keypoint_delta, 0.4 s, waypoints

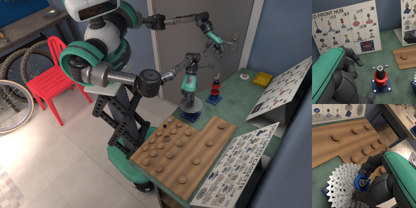R 108 851 790, 1 100 -2, -28 -2 -96, 33, tips 14 22 125, 24 69 125, 6 71 125, -10 43 56, -22 41 51. L 243 724 978, -19 90 -38, -89 1 46, 40, tips 15 -9 117, 15 -85 118, 6 -43 75, -9 -40 66, -21 -39 60. Base. Camera 995, -8 74 67, 99 10 0

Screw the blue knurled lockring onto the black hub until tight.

R499501499473501510531501493t500496500i500505500m500506500r500500500l501499501 L500500499503500499495500503t500499500i500500500m500500500r500500499l500500500
